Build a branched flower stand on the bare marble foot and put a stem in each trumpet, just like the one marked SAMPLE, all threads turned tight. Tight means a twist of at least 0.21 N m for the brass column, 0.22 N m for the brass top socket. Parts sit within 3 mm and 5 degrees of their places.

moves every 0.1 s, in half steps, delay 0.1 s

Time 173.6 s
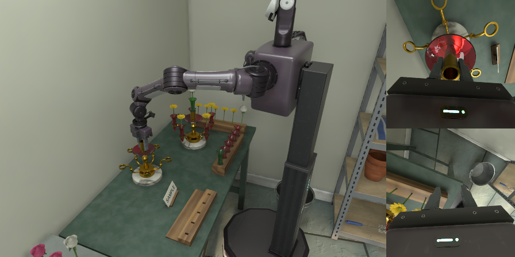C531 R584702682500600500600500508044e648600662 L429701543500600500576500435033e478594499

hold
L501498497500500500512
hold
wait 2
L503500497498492501500
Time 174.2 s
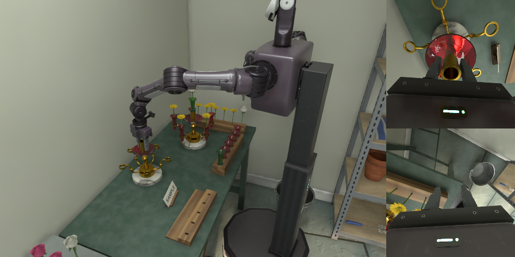C531 R584702682500600500600500508044e648600662 L428700543500600500576500435045e478594499

L503500497500454500500
L503500497500414500500
L501498497500394500500
L501500497500392500500
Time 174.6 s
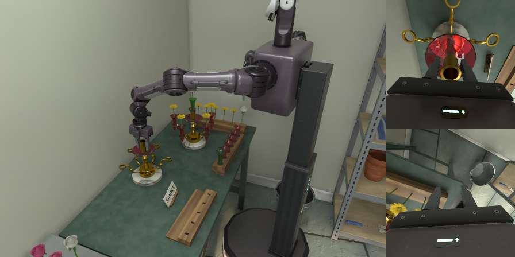C531 R584702682500600500600500508044e648600662 L429701543500600500597500475045e478598497

L501500497501392502500
L504498499501392502500
L503498497500392500500
L501500497500392500500
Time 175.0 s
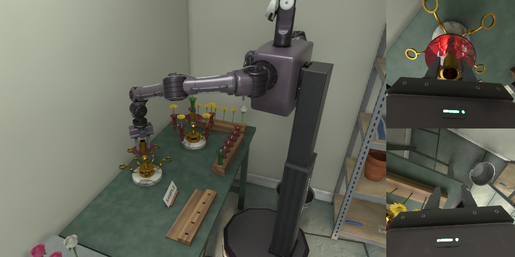C531 R584702682500600500600500508044e648600662 L429701543500600500583500556045e479602495

L502500499500394500500
L502498499500394500500
L501498497500392500500
L503498497501392502500e501512502
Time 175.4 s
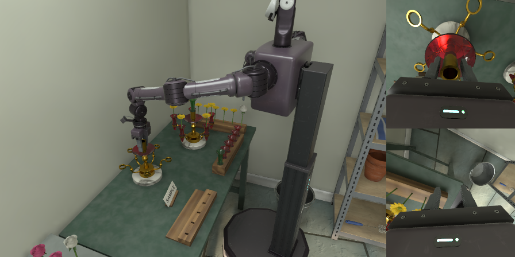C531 R584702682500600500600500508044e648600662 L428701543500600500515500599045e479607495

L503498497501392502500
L501500497500392500500e502504510
L501500497500392500500
L502498499500392500500e501500508
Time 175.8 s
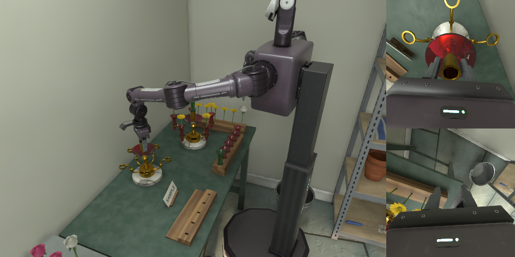C531 R584702682500600500600500508044e648599662 L428701543500600500437500578045e479608494

L503500497500392500500
L501498497500392500500e500500511
L502498495500392500500
L502498499501390502500e497500510
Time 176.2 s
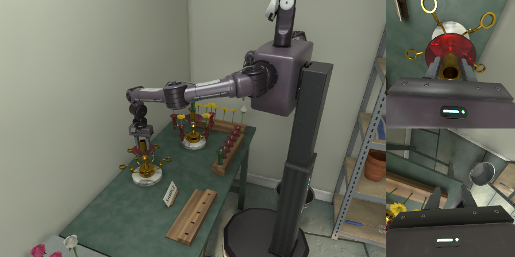C531 R584702682500600500600500508044e648599662 L428701543500600500400500506045e479608494

L503500497500392500500e498496511
L502498499500392500500
L502498499500392500500e500502511
L503500497502392499500
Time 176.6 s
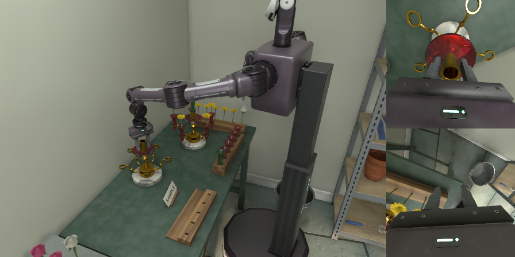C531 R584702682500600500600500508044e648600662 L428701543500600499429500429045e479608495

L501496497501392502500e501498504
L502498495500400500500
L502498499500438500500
Le500498511
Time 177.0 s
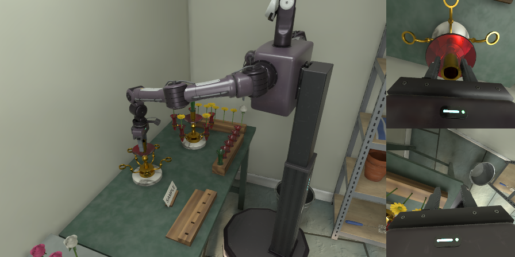C531 R584702682500600500600500508044e648599662 L428700543500600500498500400045e479609494

hold
L501498497502500499484
hold
hold
